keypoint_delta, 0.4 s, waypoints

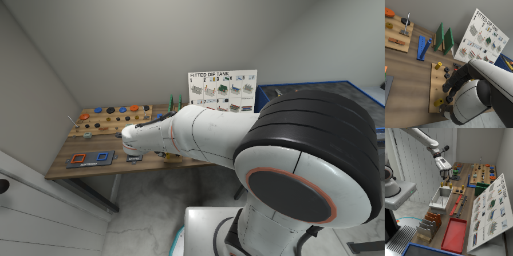R -127 624 409, 1 100 0, 42 0 91, 31, tips 21 40 176, 33 92 178, 8 93 178, -14 57 93, -30 55 84. Base. Camera 710, 0 75 66, 100 0 0

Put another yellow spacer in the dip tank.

R501536501494499495498500504t500501500i500499500m500499500r500500500l500500500 B500500500
